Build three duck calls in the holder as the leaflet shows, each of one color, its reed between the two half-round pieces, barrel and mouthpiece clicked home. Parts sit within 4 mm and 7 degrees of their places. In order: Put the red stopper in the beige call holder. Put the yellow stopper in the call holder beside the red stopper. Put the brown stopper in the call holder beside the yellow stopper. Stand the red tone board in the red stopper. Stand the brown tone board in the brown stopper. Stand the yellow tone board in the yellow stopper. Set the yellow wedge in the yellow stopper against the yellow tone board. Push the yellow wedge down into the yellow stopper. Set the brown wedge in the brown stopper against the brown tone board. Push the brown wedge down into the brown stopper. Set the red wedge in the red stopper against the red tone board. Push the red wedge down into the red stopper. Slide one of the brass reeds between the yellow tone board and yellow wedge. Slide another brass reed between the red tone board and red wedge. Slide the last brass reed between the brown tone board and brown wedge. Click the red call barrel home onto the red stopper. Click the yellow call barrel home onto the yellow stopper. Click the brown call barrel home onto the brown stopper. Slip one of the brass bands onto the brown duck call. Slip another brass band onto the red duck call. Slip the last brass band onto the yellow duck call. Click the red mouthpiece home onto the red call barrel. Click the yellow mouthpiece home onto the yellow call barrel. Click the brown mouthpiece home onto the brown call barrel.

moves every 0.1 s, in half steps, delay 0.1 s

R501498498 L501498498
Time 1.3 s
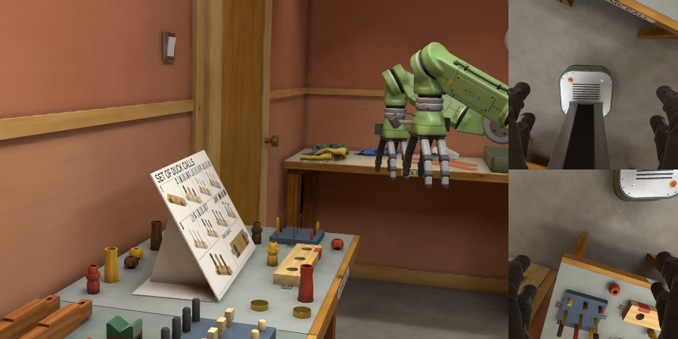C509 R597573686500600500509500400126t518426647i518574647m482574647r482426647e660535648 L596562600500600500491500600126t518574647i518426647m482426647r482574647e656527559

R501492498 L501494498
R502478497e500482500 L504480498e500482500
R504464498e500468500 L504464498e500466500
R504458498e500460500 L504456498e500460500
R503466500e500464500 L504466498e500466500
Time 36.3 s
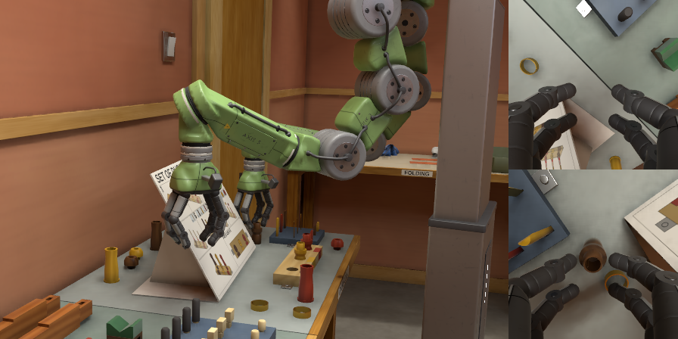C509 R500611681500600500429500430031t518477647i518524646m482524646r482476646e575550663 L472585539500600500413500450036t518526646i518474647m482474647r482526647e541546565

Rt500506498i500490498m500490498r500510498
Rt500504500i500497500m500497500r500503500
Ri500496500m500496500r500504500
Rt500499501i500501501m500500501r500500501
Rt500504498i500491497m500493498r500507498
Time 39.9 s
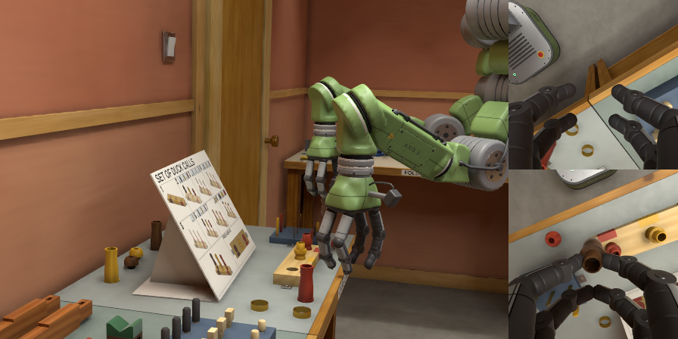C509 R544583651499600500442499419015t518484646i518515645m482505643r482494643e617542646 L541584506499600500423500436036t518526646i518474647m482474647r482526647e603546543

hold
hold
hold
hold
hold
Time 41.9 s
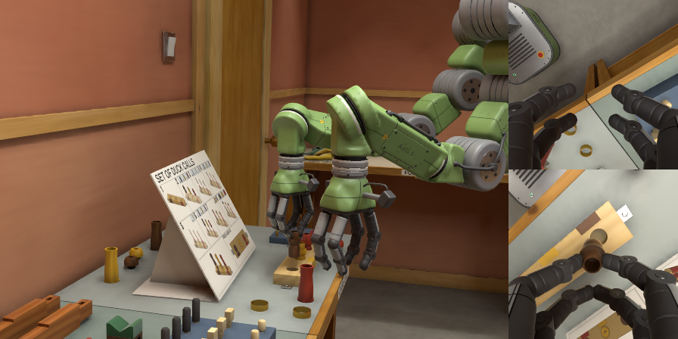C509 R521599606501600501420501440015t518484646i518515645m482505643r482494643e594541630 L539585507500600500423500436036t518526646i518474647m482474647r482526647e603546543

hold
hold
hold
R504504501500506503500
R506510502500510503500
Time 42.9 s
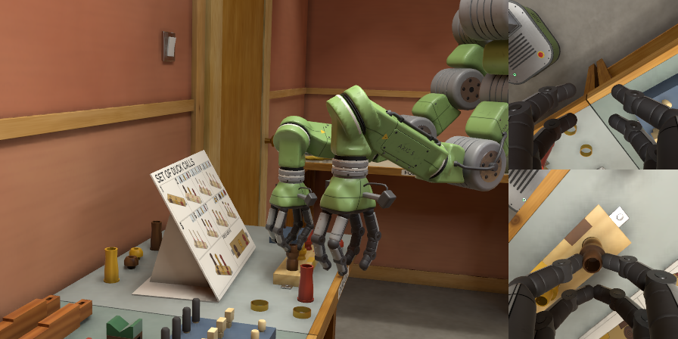C509 R521605605499600501416500446015t518484646i518515645m482505643r482494643e595542629 L539585507500600500423500436036t518526646i518474647m482474647r482526647e603546543

hold
R503504502t500519492i500472486m500483490r500518490
R506510502t500520491i500471485m500481489r500519489
R508516503
R509524504
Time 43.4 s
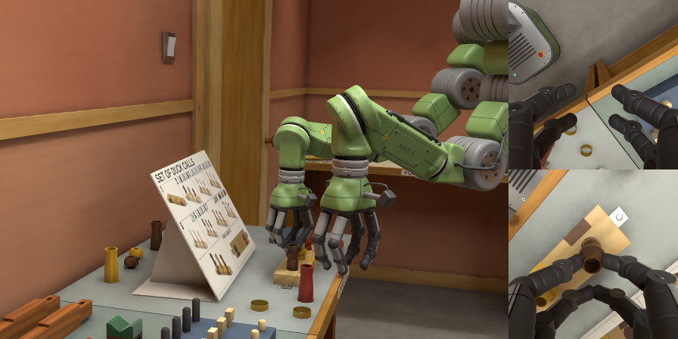C509 R521605605498600501416499446014t518484646i518514645m482505643r482495643e595542629 L540585507500600500423500436036t518526646i518474647m482474647r482526647e603546543

R509532504
R509540504t500521490i500471485m500481488r500519488
R508540506t500522490i500470485m500480488r500520488
R511538508m500479488r500521488
R512532507t500523489i500468484m500478487r500522487
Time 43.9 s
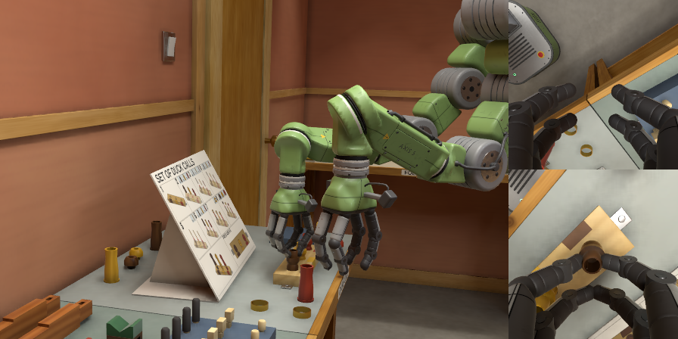C509 R521609605498600500416499446014t518484645i518514645m482505642r482495642e595542629 L540585507500600500423500436036t518526646i518474647m482474647r482526647e603546543

R511524505
R505508504
R502498501
R499496502
Rt500522490i500469484m500479488r500520488
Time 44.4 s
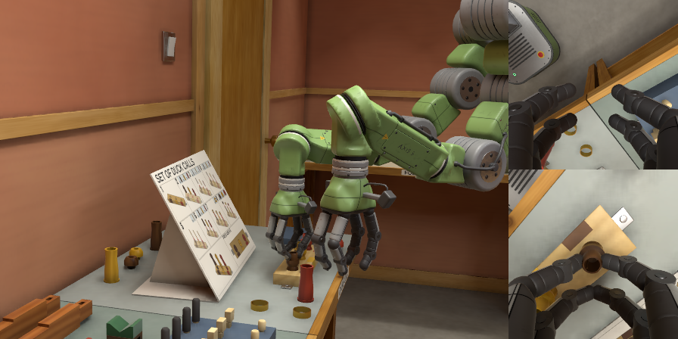C509 R521610605499600501416500446014t518484646i518514645m482505642r482495642e595542629 L539585507500600500423500436036t518526646i518474647m482474647r482526647e603546543

hold
R502498501t500521490i500471485m500481489r500519489
Rt500516493i500478489m500486492r500514492
Rt500506498i500492497m500495498r500505498
Rt500499500i500501500m500501500r500499500
Rt500499500i500501500r500499500
Rt500499500i500501500m500501500r500499500
Rt500498500i500502500m500502500r500498500
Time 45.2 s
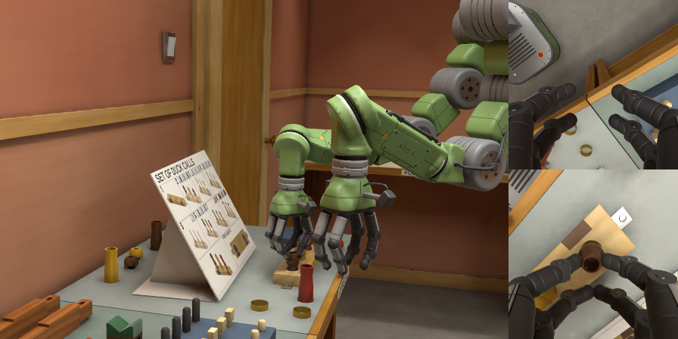C509 R521609605499600501416500446017t519482646i518516646m482507643r482493643e595542629 L539585507500600500423500436036t518526646i518474647m482474647r482526647e603546543

Rt500495500i500506500m500508501r500492501
Rt500490500i500509500m500515502r500486502
Rt500493500m500515503r500486503
Rt500498500m500511502r500489502
Rt500501500m500506501
Ri500501501m500503501r500496501
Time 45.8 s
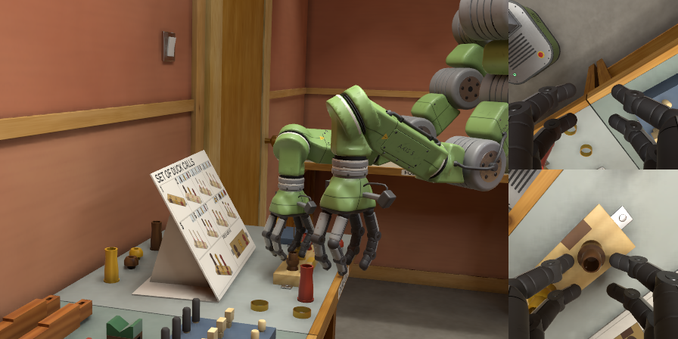C509 R521609605499600501416500446036t519473646i518525646m482523646r482477646e595542629 L539585507500600500423500436036t518526646i518474647m482474647r482526647e603546543

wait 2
R502496501m500501500
R502482501
R503468502
R504454508
R505448521500504500500
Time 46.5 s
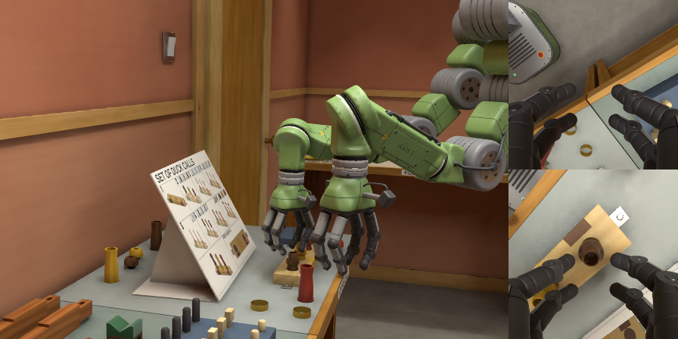C509 R521605605499600501416499446036t519474646i518526647m482526647r482475647e595542629 L539585507500600500423500436036t518526646i518474647m482474647r482526647e603546543

R505450548500510500500
R508462578501516498500
R508472598501522498500
R508480608501524498500
R509486610501528498500
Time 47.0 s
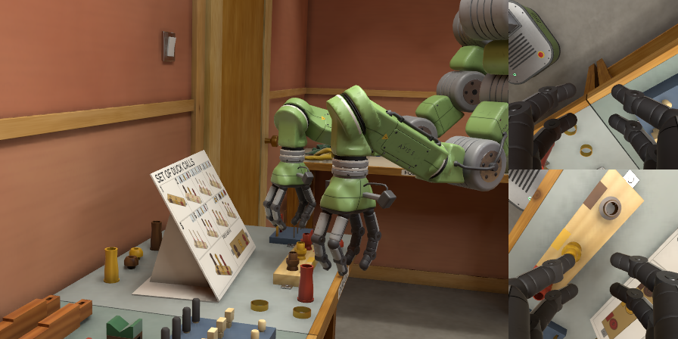C509 R522595622499600501410499457036t519474646i518526647m482526647r482475647e598543635 L539585507500600500423500436036t518526646i518474647m482474647r482526647e603546543

R509490610501530498500
R510494609504532498500
R510494609504532498500
R511496607506532499500
R510500609507532500500
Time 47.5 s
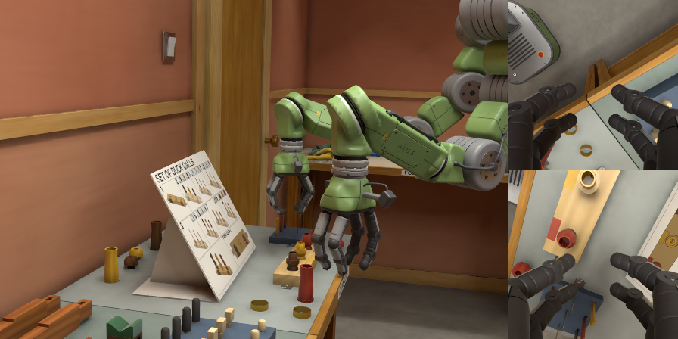C509 R524593651501600502401501484036t519474646i518526647m482526647r482475647e599544645 L539585507500600500423500436036t518526646i518474647m482474647r482526647e603546543

R507504609508532499500
R503508608508532499500
R498512608510530500500
R494516607512528501500
R492516603509524501500
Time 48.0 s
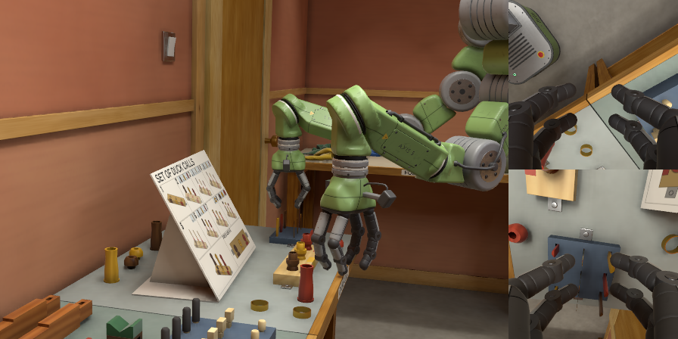C509 R524595680503600509401502512036t519474646i518526647m482526647r482475647e597543654 L539585507500600500423500436036t518526646i518474647m482474647r482526647e603546543

R492518596506520502500
R495520575506514502500
R496518549504508501500
R500510524503504502500
hold
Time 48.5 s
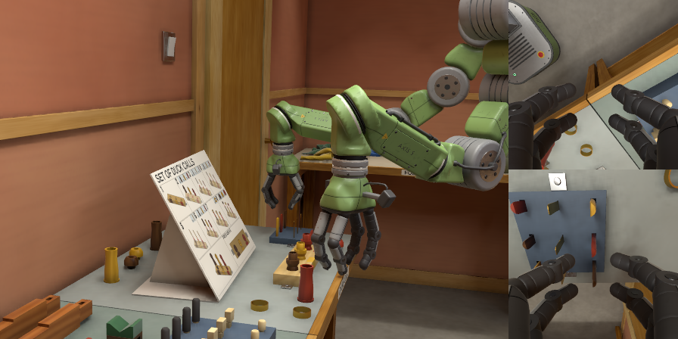C509 R522600699504599513404501526036t519474646i518526647m482526647r482475647e592539663 L539585507500600500423500436036t518526646i518474647m482474647r482526647e603546543

hold
hold
hold
hold
R500506500t500505500i500494500m500495500r500505500
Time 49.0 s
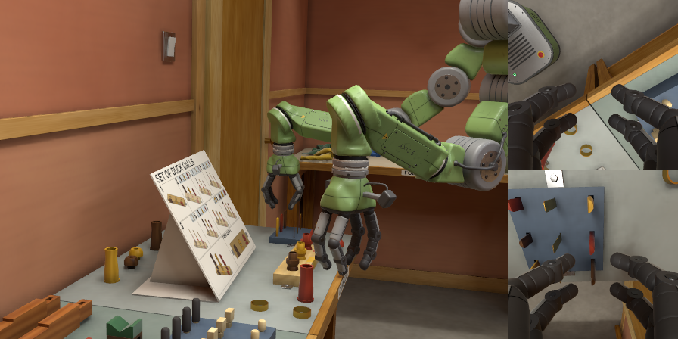C509 R522600699503599514404500527036t519474646i518526647m482526647r482475647e592539663 L540585507500600500423500436036t518526646i518474647m482474647r482526647e603546543

R502512501
R503514500m500495500r500505500
R503516500t500504500i500496500m500495500r500504500
R503526500t500508498i500488496m500488496r500512496
R503534500t500501500i500498500m500498500r500502500
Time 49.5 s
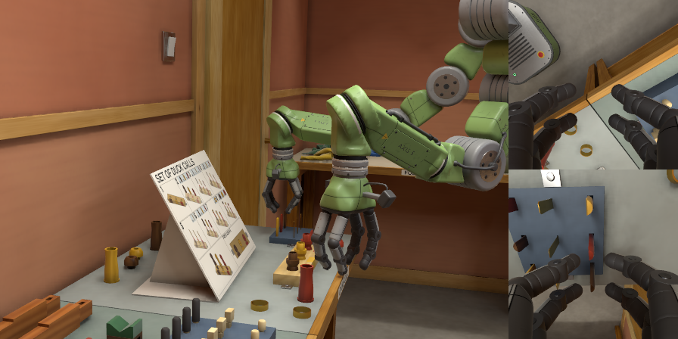C509 R522604700504599514404500527023t519480646i518519647m482520647r482480647e592540663 L539585507500600500423500436036t518526646i518474647m482474647r482526647e603546543

R503532500t500505498i500491497m500492497r500508497
R503526500t500498501i500504502m500504502r500496502
R503514500
Rm500504502
hold
